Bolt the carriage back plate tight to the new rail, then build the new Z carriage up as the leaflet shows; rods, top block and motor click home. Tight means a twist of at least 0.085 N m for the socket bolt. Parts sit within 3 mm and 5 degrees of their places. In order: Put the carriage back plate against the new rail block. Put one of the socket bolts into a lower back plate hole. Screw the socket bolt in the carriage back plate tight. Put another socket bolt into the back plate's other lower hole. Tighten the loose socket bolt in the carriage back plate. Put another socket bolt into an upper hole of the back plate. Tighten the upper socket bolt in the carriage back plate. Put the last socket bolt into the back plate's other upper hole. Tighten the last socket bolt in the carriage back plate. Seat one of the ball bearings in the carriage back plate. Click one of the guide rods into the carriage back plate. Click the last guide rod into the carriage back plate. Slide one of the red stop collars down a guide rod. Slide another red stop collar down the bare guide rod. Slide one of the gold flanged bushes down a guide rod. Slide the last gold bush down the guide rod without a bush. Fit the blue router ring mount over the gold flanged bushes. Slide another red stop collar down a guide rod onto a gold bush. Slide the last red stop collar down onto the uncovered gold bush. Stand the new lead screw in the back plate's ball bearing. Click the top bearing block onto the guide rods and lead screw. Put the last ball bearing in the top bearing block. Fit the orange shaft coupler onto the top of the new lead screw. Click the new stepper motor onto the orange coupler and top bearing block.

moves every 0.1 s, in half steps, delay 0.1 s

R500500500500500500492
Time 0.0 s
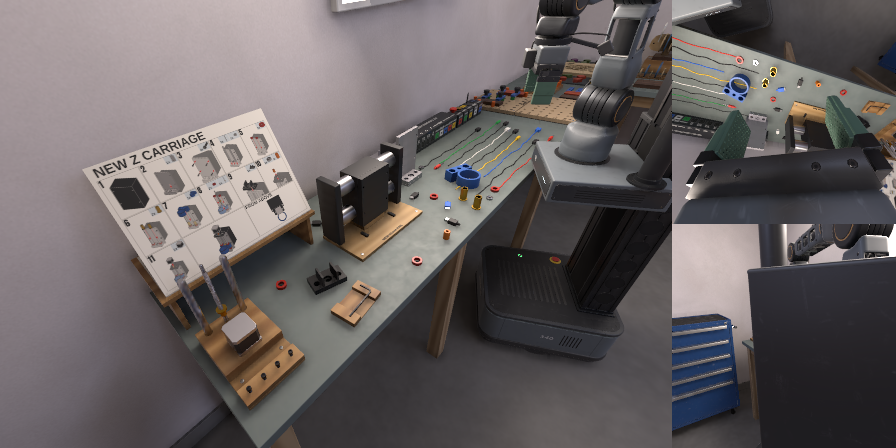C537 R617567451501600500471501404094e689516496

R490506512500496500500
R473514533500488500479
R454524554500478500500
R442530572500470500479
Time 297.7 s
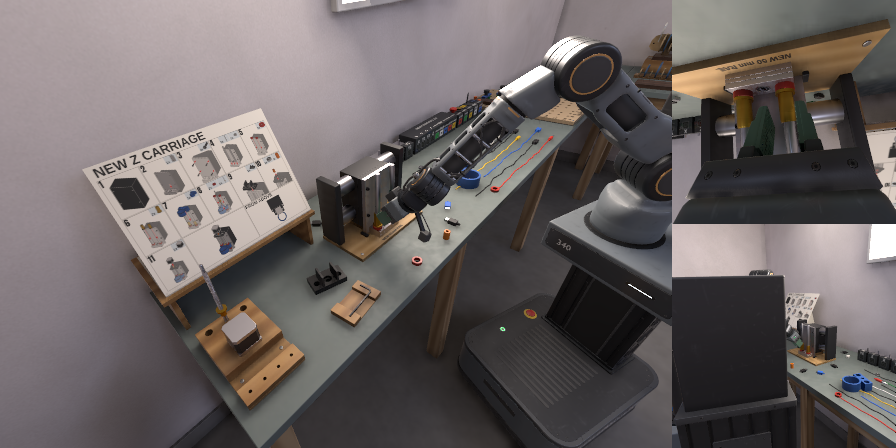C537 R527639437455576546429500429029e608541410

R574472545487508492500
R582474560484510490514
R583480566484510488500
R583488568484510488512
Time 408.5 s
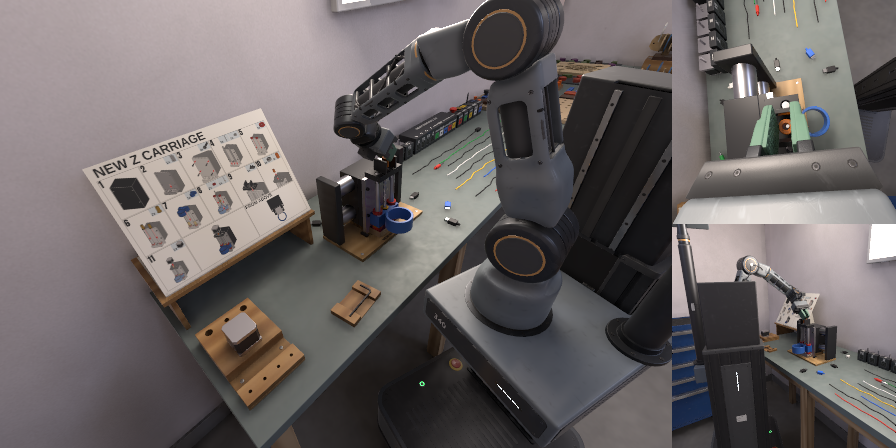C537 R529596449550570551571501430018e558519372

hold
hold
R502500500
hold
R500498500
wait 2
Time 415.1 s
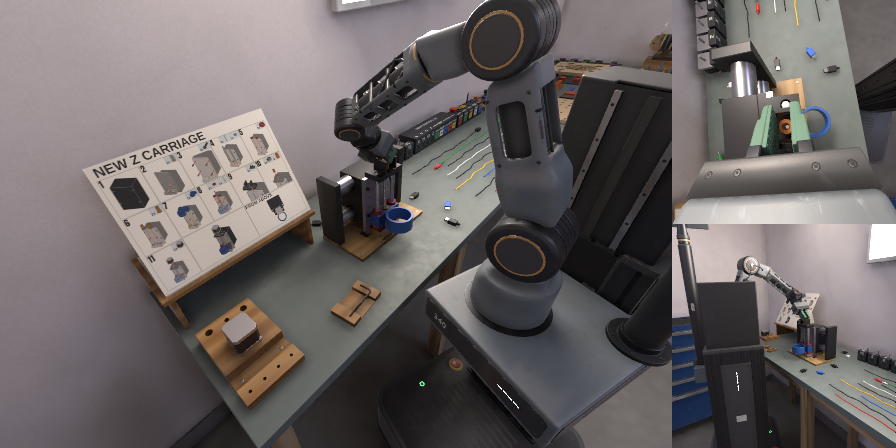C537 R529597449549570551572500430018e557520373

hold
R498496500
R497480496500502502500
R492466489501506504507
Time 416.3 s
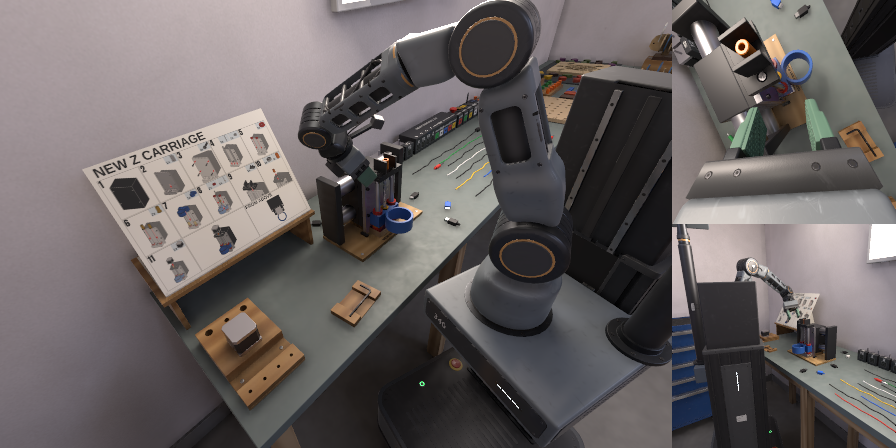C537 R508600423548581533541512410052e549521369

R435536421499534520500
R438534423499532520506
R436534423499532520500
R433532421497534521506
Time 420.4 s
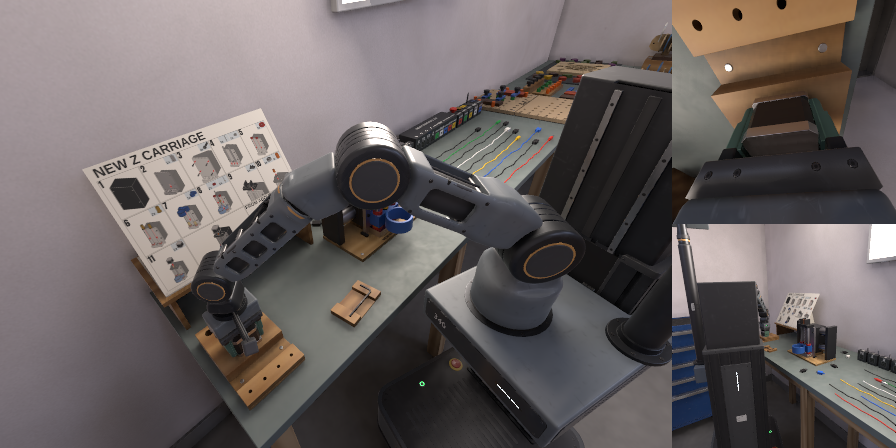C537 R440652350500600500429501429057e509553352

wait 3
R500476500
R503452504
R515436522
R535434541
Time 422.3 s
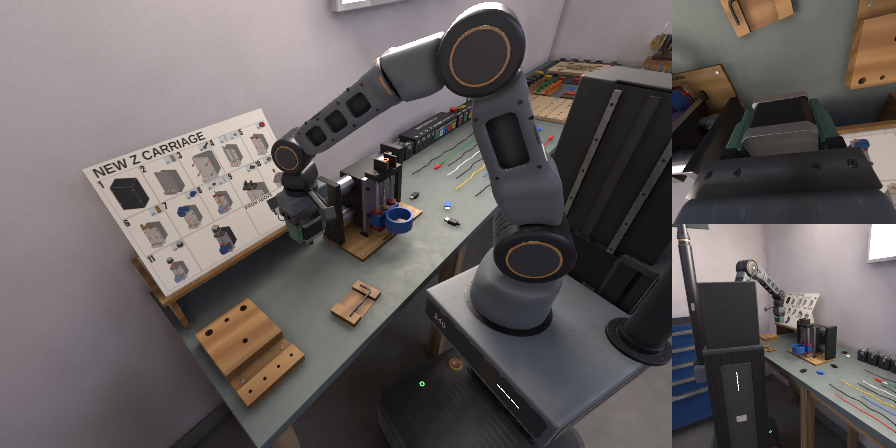C537 R478612394500600500429500429057e546522366

R568450575
R570452576
R570456576502500498500
R570458576
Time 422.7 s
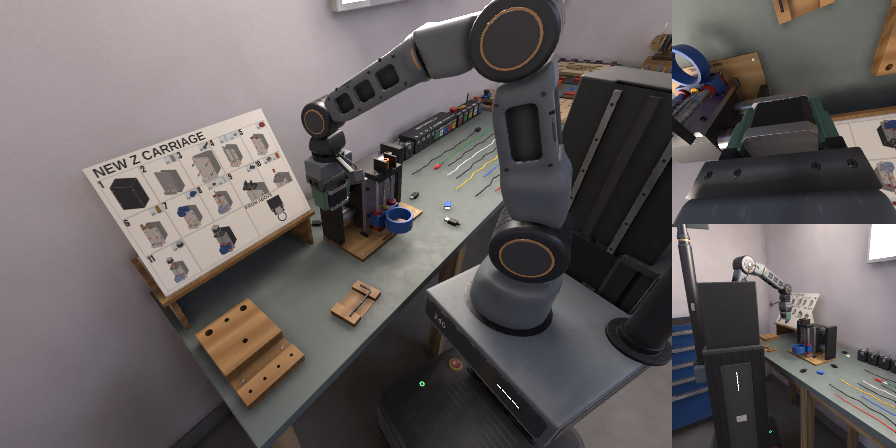C537 R493603410500600500429500429057e557518367

R571460578
R573460580
R573462580
R573464578
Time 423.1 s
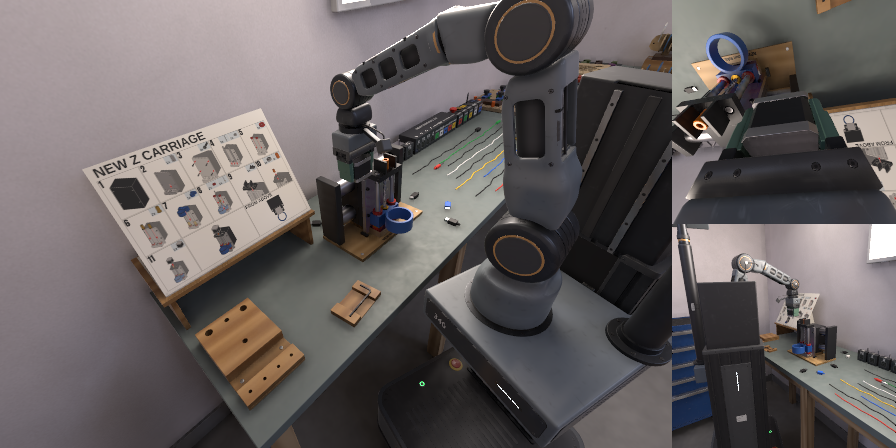C537 R508595426500600500429500429057e563517368

R573468578
R572472576
R559484566
R542494548
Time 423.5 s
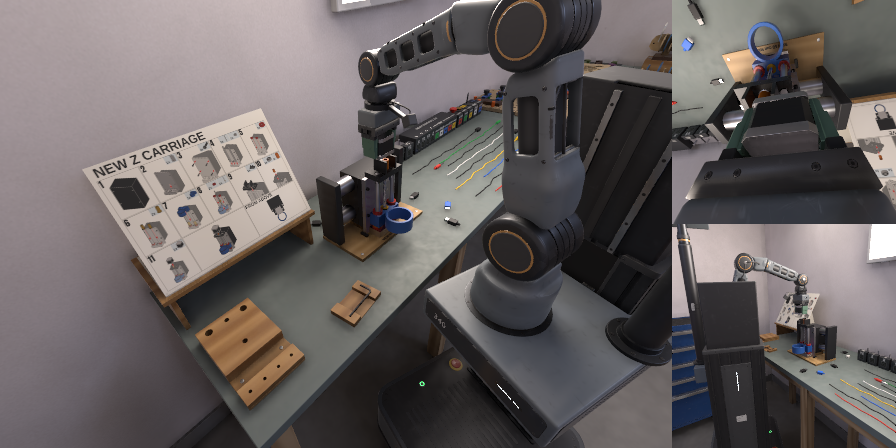C537 R523590441500600500429500429057e566517371

R522500525
hold
hold
hold
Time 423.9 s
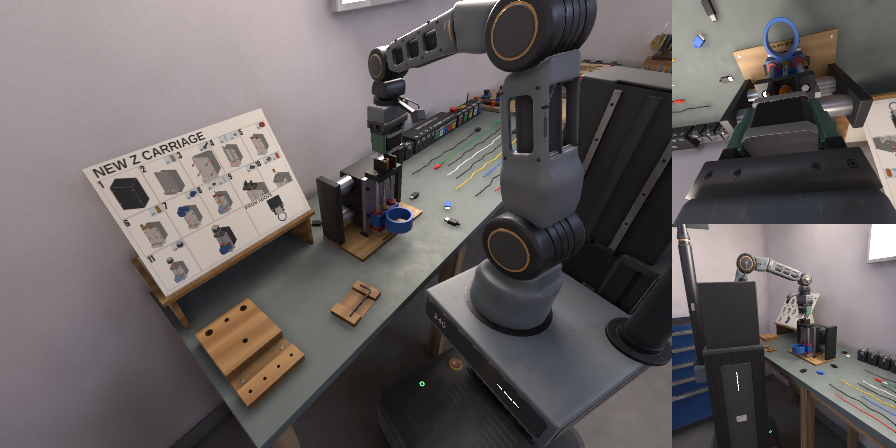C537 R527590446500600500429500429057e566518373

hold
R498500500
R496504503
R496508503
R496508501500502500500
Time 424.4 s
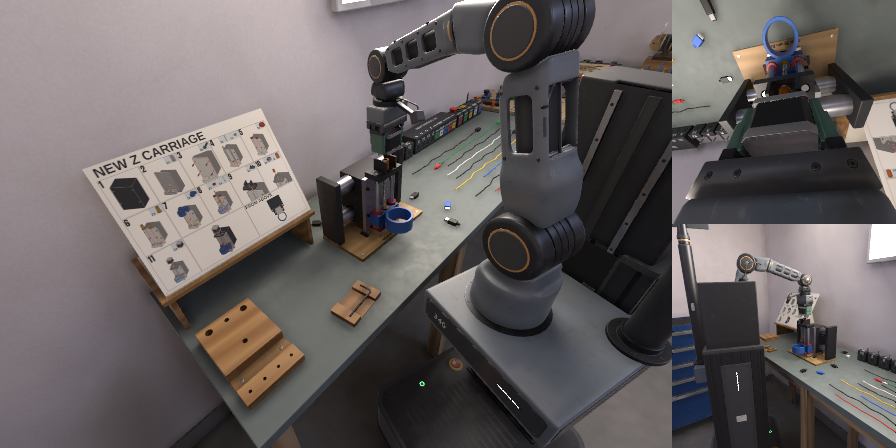C537 R527591446500600500429500429057e566518374

R498508498
R500506500
R500506500
R500506500
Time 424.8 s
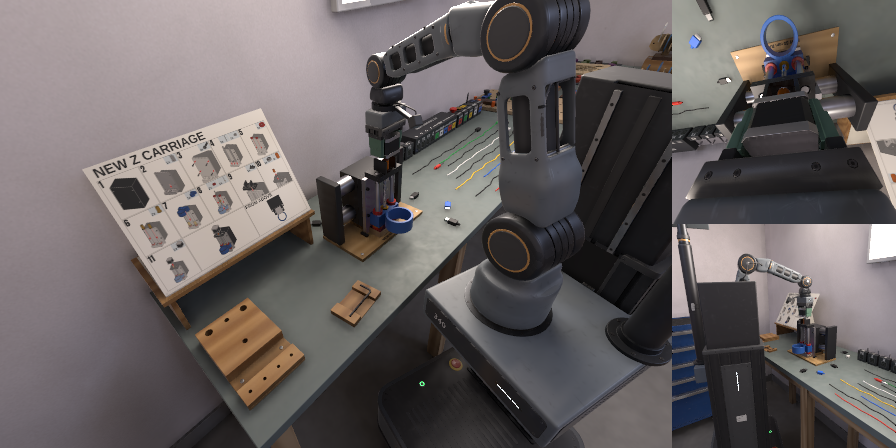C537 R526593446500600500429500430057e565518375

R500504500
hold
R502498500
hold
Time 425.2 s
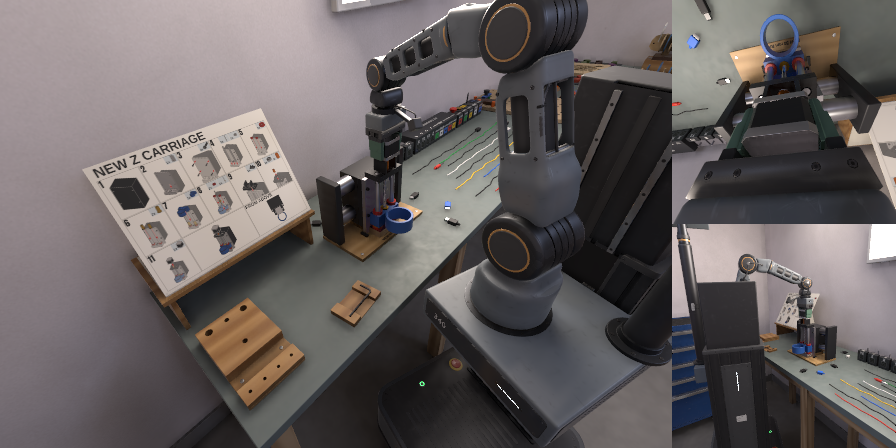C537 R526595446500600500429500430057e565519375

hold
R500508500
R500518498
R500520498
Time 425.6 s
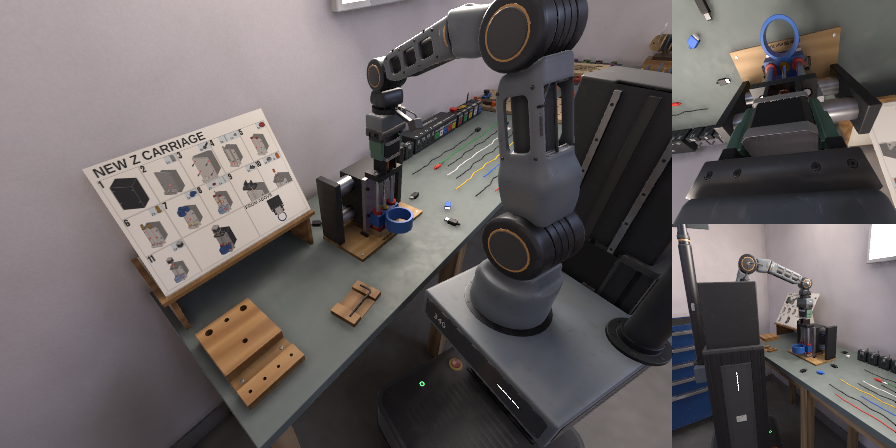C537 R526596446500600500429500430057e565519376

R500522500
R500528500
R500532500
R500532500500500498500
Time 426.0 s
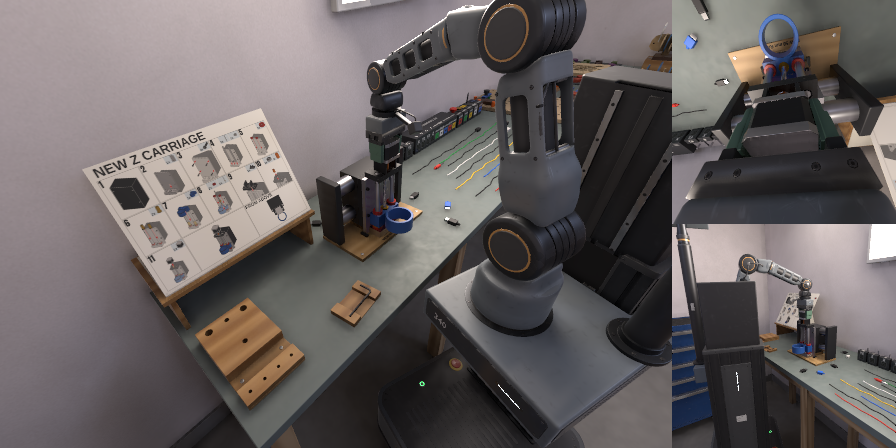C537 R526597446500600500429500430057e564519376

hold
hold
R500518500
R500506500
R500498500
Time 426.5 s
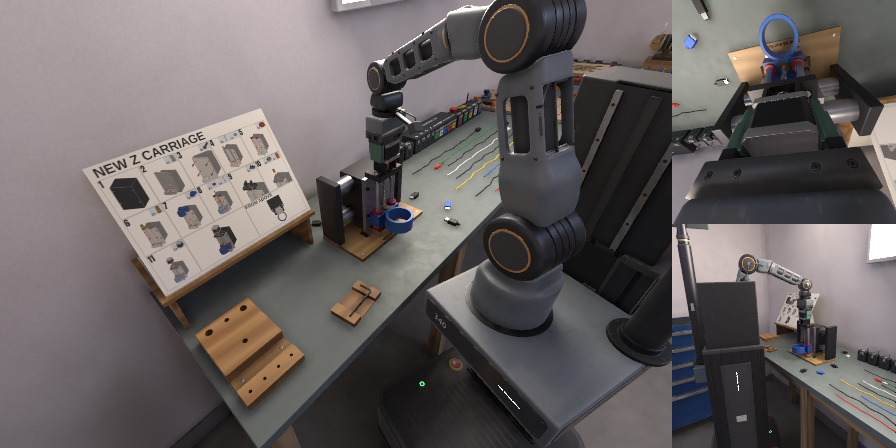C537 R526597446500600500429500430057e564519376

R500492500
R500490500
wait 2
R500492500
R500498500500500498511
R500500500
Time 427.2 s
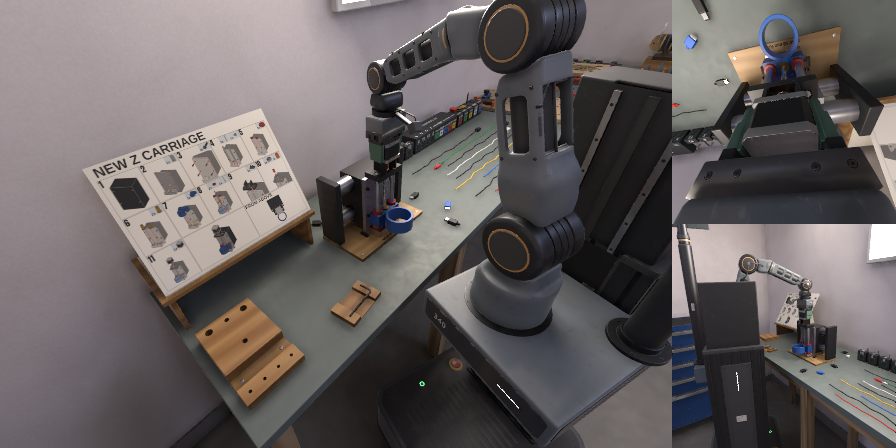C537 R526597446500600500429500430057e565519376

hold
hold
hold
hold
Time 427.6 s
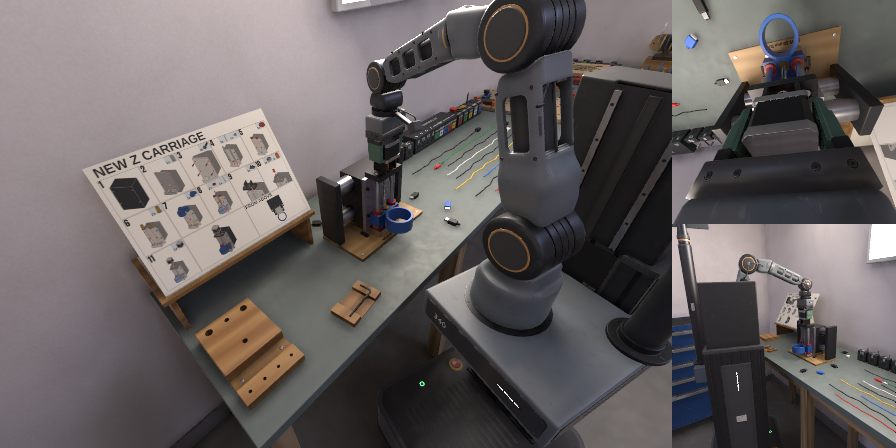C537 R526596447500600500429500430068e565519376

R500496500
R500474500
R500448500
R502428498
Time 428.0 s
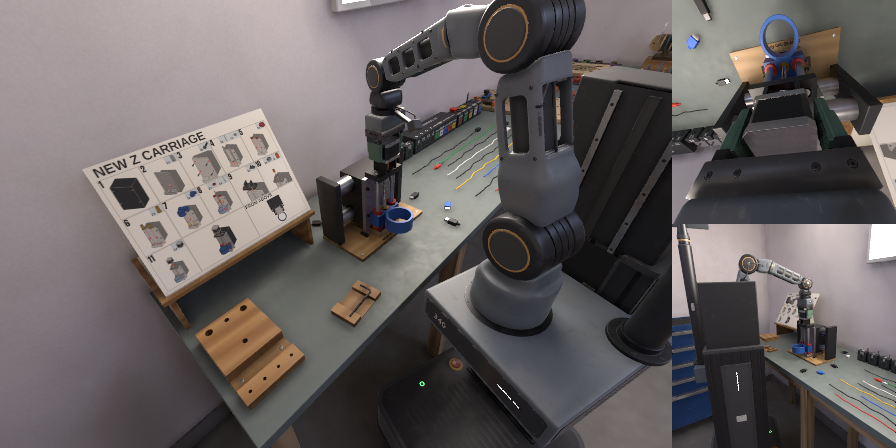C537 R526594447501600500429500430068e565519376

R507422493
R528440471
R553464449
R569484433
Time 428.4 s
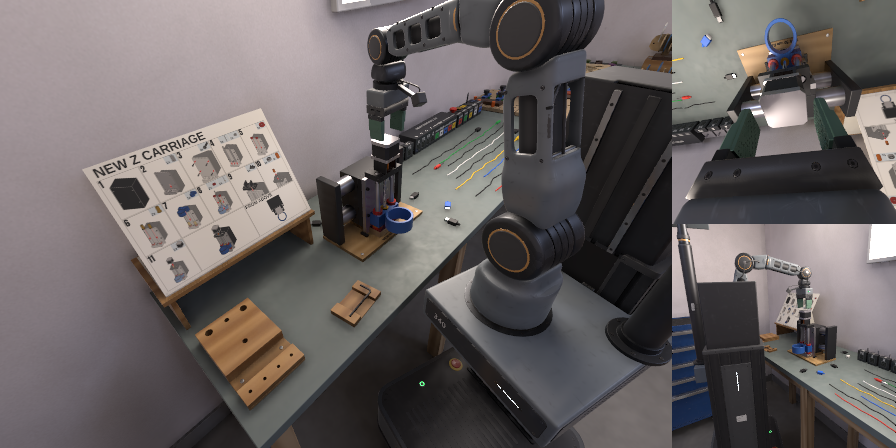C537 R530579443501600500429500430068e570516366

R570494431
R561500438
R547502452
R526502474
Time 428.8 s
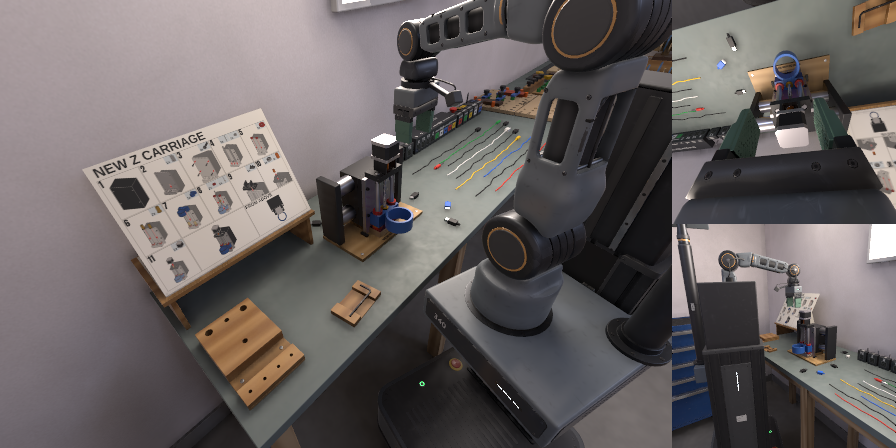C537 R542578430500600500429500430068e577515354

hold
hold
hold
hold
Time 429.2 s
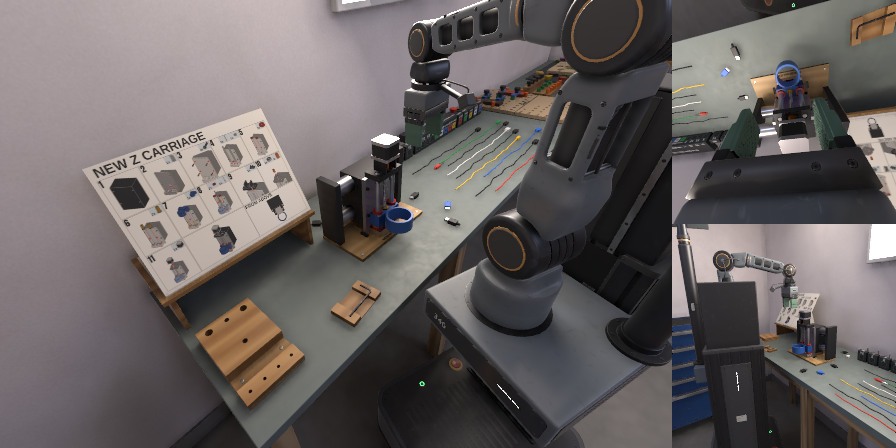C537 R545578427500600500429500430068e578515350

R500500500
hold
hold
hold
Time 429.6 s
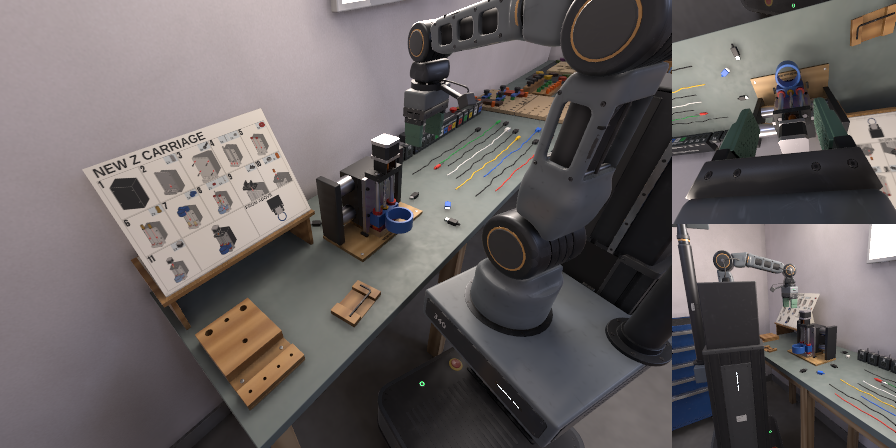C537 R545578427501600500429500430068e578515350

hold
hold
hold
hold
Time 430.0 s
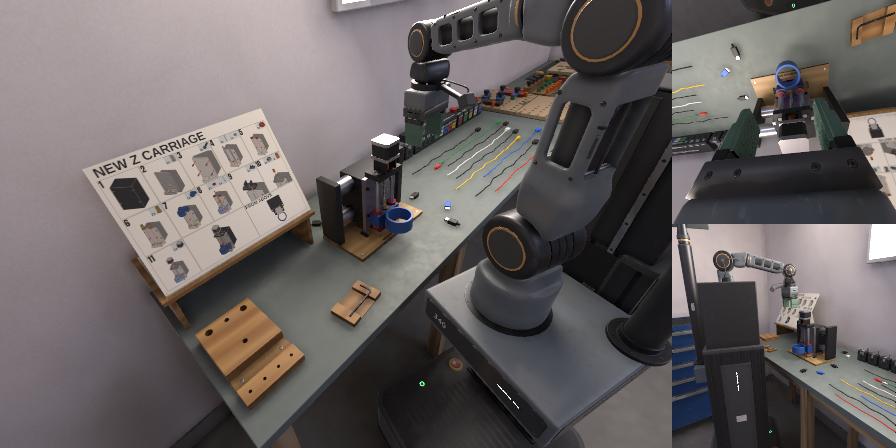C537 R545578427501600500429500430068e578515350

done
